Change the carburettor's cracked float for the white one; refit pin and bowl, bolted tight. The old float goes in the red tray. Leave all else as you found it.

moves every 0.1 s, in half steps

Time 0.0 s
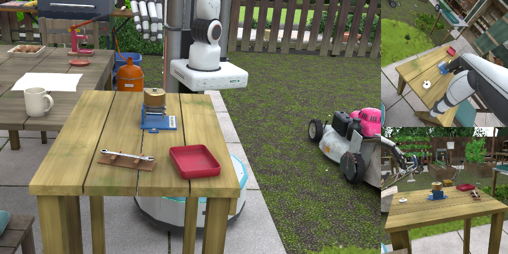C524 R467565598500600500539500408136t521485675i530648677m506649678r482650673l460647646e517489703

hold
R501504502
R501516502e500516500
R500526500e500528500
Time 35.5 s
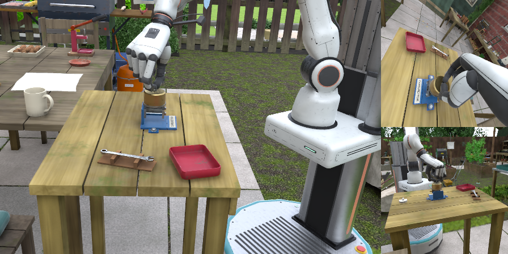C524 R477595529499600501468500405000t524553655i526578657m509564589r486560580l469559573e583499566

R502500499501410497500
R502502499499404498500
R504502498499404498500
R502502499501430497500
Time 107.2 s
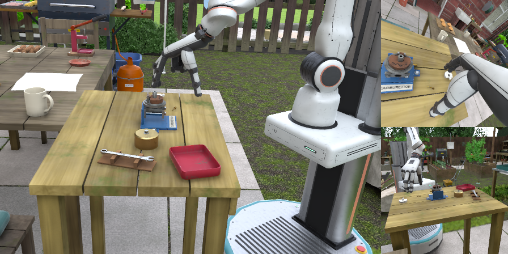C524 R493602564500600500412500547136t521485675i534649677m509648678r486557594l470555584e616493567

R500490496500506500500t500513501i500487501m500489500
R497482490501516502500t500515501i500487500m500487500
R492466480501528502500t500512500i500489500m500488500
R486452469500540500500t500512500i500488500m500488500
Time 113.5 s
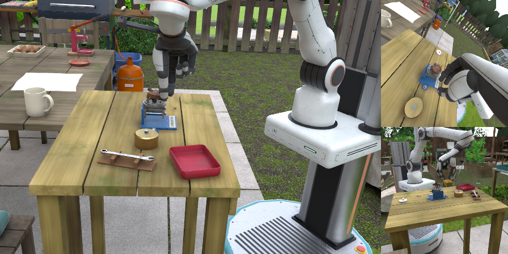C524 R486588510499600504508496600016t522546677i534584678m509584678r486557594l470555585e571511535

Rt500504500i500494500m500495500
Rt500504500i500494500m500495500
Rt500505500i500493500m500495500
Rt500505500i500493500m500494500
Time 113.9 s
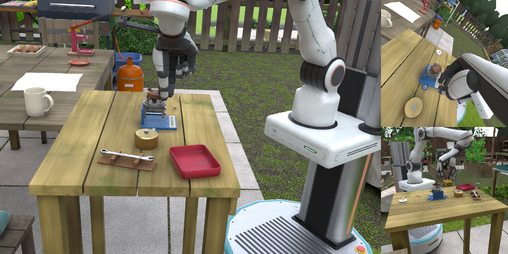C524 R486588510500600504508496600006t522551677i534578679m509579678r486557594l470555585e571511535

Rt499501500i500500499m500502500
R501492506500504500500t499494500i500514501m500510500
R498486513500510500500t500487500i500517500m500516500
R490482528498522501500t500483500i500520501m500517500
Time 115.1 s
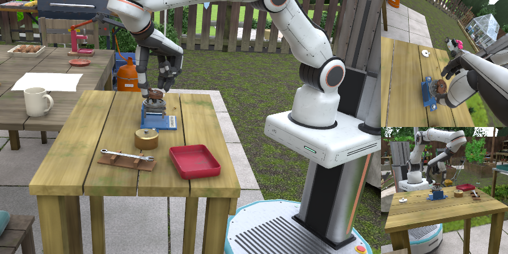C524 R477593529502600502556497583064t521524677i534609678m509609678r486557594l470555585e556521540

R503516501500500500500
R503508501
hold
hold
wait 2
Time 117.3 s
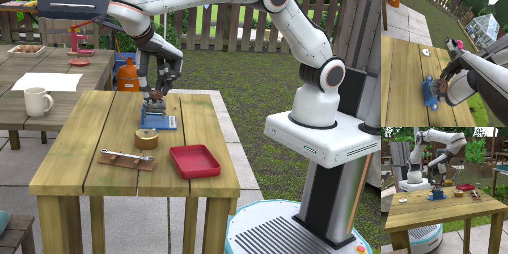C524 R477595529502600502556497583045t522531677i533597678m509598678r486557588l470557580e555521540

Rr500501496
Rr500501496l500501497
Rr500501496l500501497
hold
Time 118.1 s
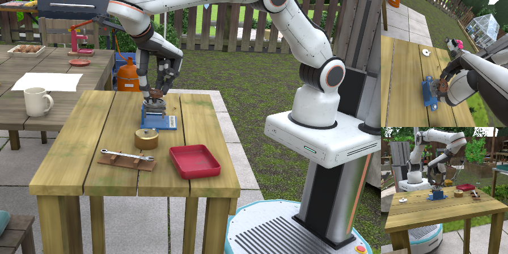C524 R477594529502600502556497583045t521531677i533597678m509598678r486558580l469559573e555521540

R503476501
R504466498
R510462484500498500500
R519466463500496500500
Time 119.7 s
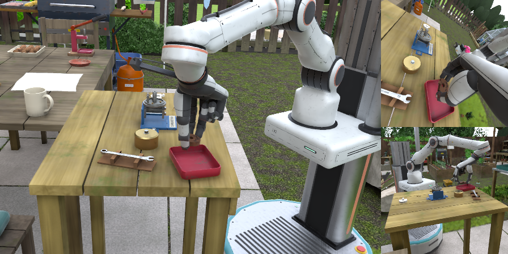C524 R504604473500600504533496594045t521531677i533596678m509598678r486560580l469560572e567529514

R523518454497494499500
R512510476496496500500
R503502492t499507499i500497500r500501499
R500498500
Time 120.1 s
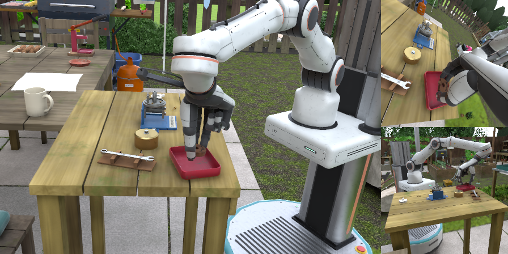C524 R508608466500600503529498596045t521531677i534596678m509598678r486560580l469560572e568532510

hold
hold
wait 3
R502498504
hold
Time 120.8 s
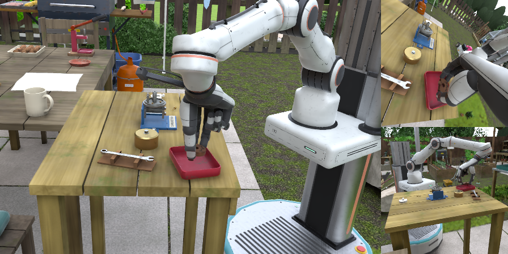C524 R508608466500600502529498596045t520531677i534596678m509598678r486561579l469560572e568532510

R500498504
hold
hold
R502500504
R502506504
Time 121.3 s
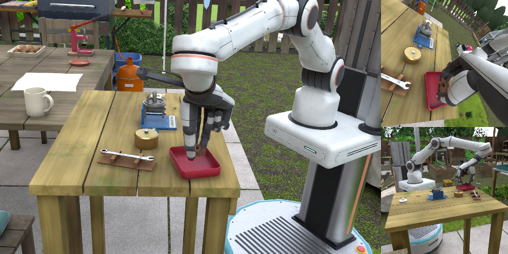C524 R508608466500600502530498596045t520531677i534596678m509598678r486561579l469560572e568531511

R500514504
R500520504
R502522504
R502522504
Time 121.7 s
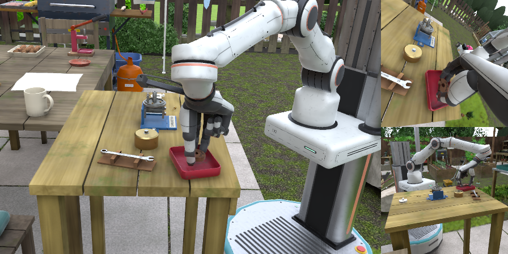C524 R508612466500600502529498596045t520531677i534596678m509598678r486561579l469560572e568532510

R501516502
R501508502t501507499
hold
hold
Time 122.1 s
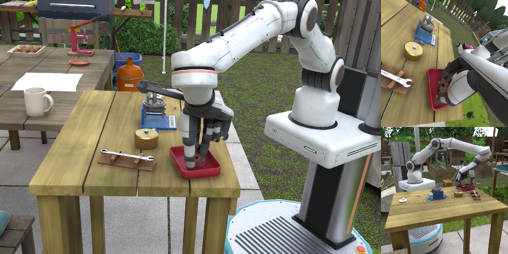C524 R508615466500600502529498596045t521531677i534596678m509598678r486561579l469560572e567533510

R499500503500500500500t500504499i500499499m500498499
Rt499500500i500499500m500500501
Rt500499500i500501500m500501500
Rt500499500i500502500m500502500
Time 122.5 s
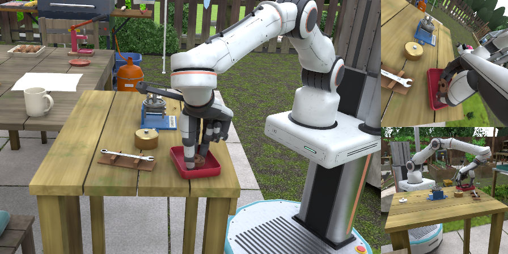C524 R508615466500600503529497596047t520530677i534597678m509599679r486561579l469560572e567533510

Rt500498500i500503500m500503499
Rt500497500i500503500m500503500
Rt500497500i500504500m500504500
Rt500499500
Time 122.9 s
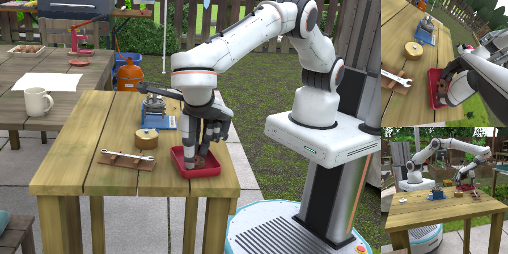C524 R508615466500600502530498596053t520527677i534600678m509602678r486561579l469560572e567533510

hold
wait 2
Rt501501500i500502500r500500504l501497504
Rr500498505l500498504
Rt501501500r500497510l501497508
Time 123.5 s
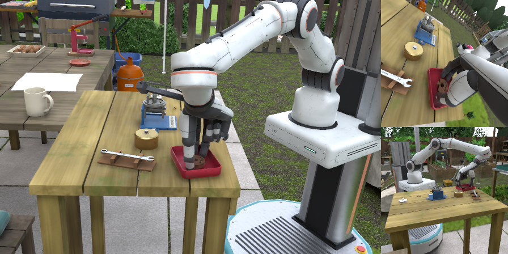C524 R508615466500600502530498596055t521528677i534604678m509604678r486560583l469557575e567533510

Rt500501500r500499506l500499504
R502494504t500501500r500500505
R502490504r500500503l501500502
R502478504l501500502
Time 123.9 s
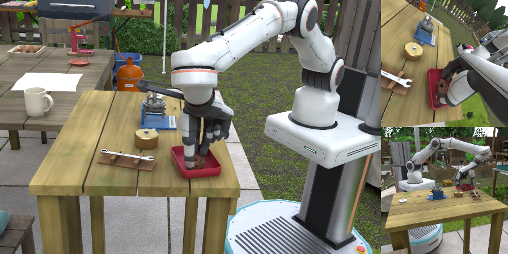C524 R508614466500600502529498596054t521529677i534604678m509604678r486558590l469556580e567532510

R500464504r500500503l501500502
R495452516500498500500r500499502l500500503
R492446536500496500500r500499502
R488448558499494498500
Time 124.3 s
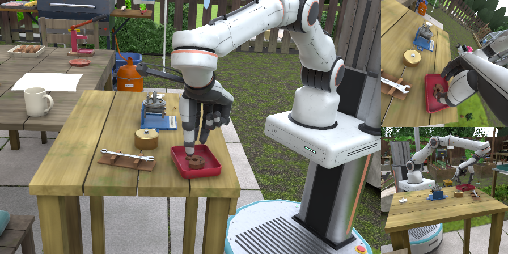C524 R507605470500600502528498596054t521529677i534604678m509604678r486557593l469556584e569528513

R481456580502490499500l501499501
R477464591502490499500
R476466596502490499500
R477468598502488499500
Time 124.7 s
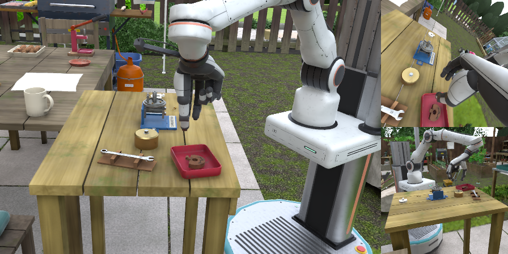C524 R502596488500600502521498598054t521529677i534604678m509604678r486557594l470555584e572516525

R477468600503488501500
R477468595503490501500
R477468598503490501500
R475474599503488501500
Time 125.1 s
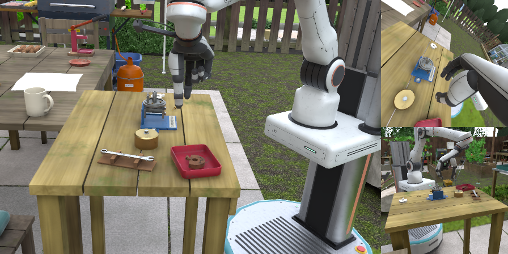C524 R497589509500600502512498599054t521529677i534604678m509604678r486557594l470555584e577507537

R476480601503488501500
R475486599503488501500
R473492600503488501500
R474500602503490501500
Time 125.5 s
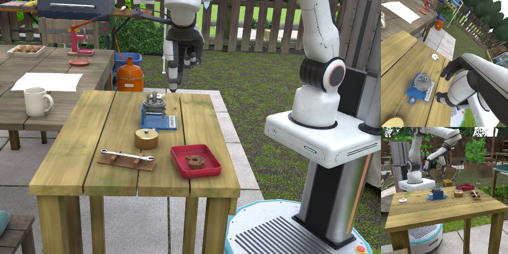C524 R491586530500600502502498600054t521529677i534604678m509604678r486557594l470555584e582502548

R476506601503490501500
R477514598501488502500
R477526595501488502500
R477538595503488501500
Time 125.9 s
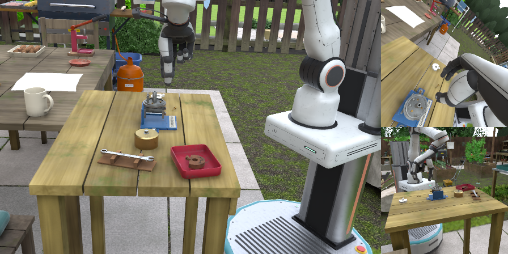C524 R485590552500600501494499600054t521529677i534604678m509604678r486557594l470555584e585499555

R477546591503488501500
R478548588501490502500
R476548589502490504500
R478546584502488504500
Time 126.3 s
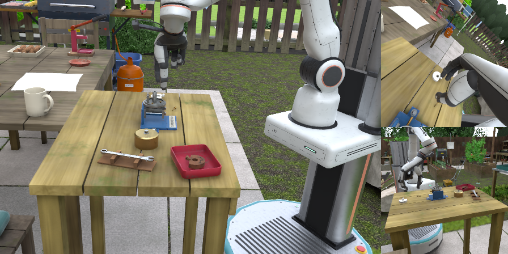C524 R480600571500600501485499599054t521529677i534604678m509604678r486557594l470555584e584499560

R481546580503490501500
R486536564503492501500
R491524543
R496512522502498504500
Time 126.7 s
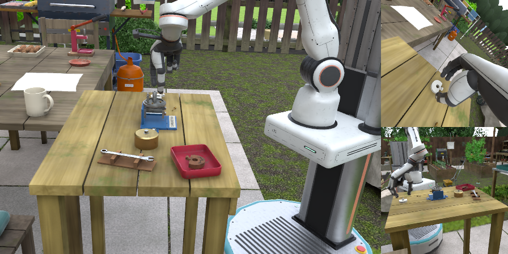C524 R477608585501600502479499598054t521529677i534604678m509604678r486557594l470555584e581500563

hold
hold
hold
hold
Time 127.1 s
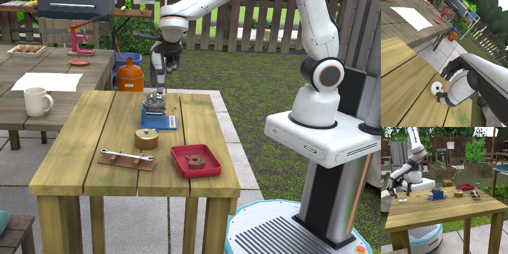C524 R476609586499600502478498598054t521529677i534604678m509604678r486557594l470555584e581500563

hold
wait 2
R501500497
hold
hold
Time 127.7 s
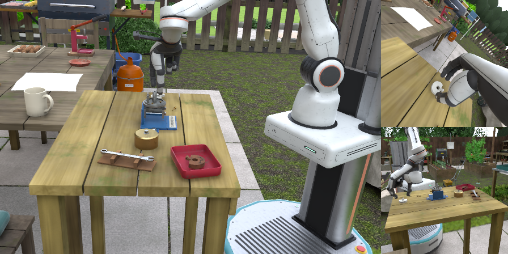C524 R476609586499600502478497598054t521529677i534604678m509604678r486557594l470555584e581500563

hold
R502504499500498500500t500497500i500503500m500504500
R503512496500496500500
R502520495500496500500t500497500i500503500
R500524496500496500500
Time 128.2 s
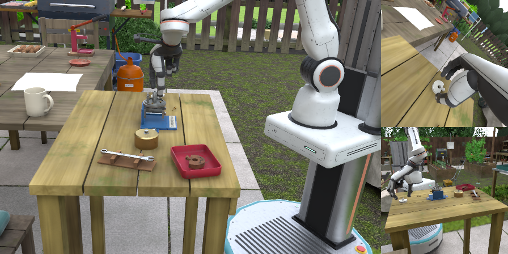C524 R476611585499600502477497597059t521526677i534607678m509608678r486557594l470555584e580500563

R502522499
R502514499
R503506501
hold
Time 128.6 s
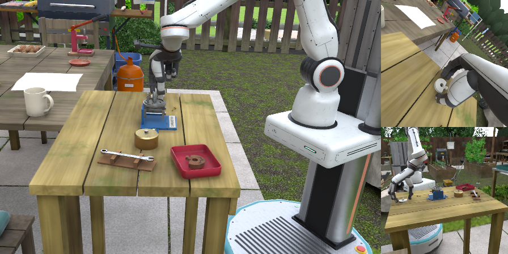C524 R476615585500600502475497597061t521526677i534608678m509608678r486557594l470555584e579501563

hold
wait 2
R500500500
R500502500
R502504499
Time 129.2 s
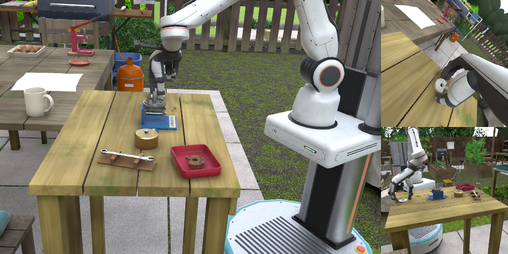C524 R476616585500600502475498597061t521526677i534608678m509608678r486557594l470555584e579501563

R502504499
hold
R501502502
R503498501
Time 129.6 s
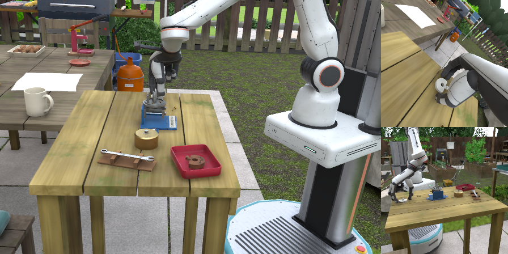C524 R476616585499600502475498597061t521525677i534608678m509608678r486557594l470555584e578501563

hold
hold
hold
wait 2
Rt500506500i500495500m500494500
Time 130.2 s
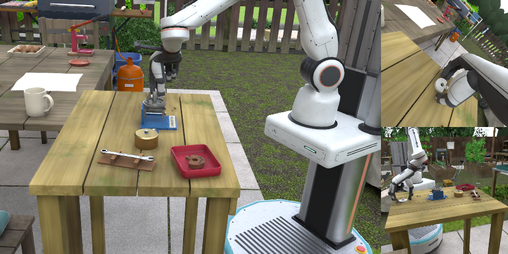C524 R476616585499600502475498597061t521525677i534608678m509608678r486557594l470555584e578501563

hold
Rt500506500i500495500m500494500
Rt500504500i500495500m500494500
Rt500504500i500495500m500494500
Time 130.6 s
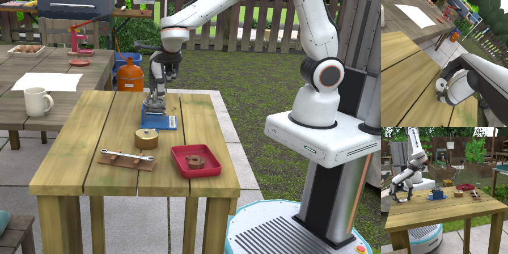C524 R476616585499600502475498597047t521532677i534601678m509600678r486557594l470555584e578501563

Rt500504500i500495500m500494500
Rt500501500i500499500m500499500
Rt500505499i499498500m500498499r500500499l500500499
Rt501509498i499497499m500496498r500500496l501500496
hold
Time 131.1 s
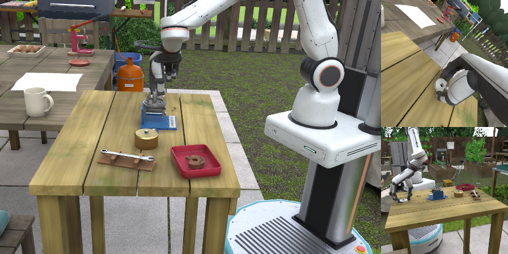C524 R476616585499600502475498597044t521533677i534599678m509598678r486557591l470555582e578501563

Rt501509499i500495499m500495499r500500496l501501496
Rr500500496l501501496
Rr500500496
Rt500508498r500501496l500501497
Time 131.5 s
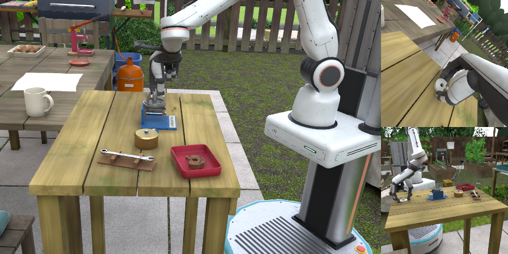C524 R476616585499600502475498597044t522533677i534599678m509598679r487557586l471556578e578501563

Rr499501496l500501497
hold
Rr499501496l500501497
hold
